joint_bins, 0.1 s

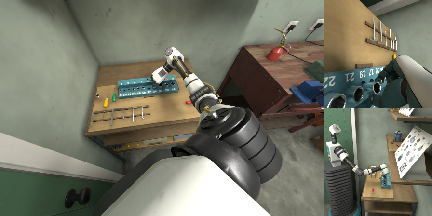R joints 29 42 69 82 -92 -120, 513 -420 82, 51 10 -85, -19 98 0, 12, tips 15 27 124, 15 64 125, 7 45 62, -10 42 56, -22 42 51. Torso joints 447. Base. Head -43 55. Camera 45 -55 658, 42 -38 -83, -68 -74 0

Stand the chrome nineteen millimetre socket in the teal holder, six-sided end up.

128 128 128 128 128 128 0 128 128 128 128 128 128 128 128 128 128 128 128 128 128 128 128 128 128 128 128 128
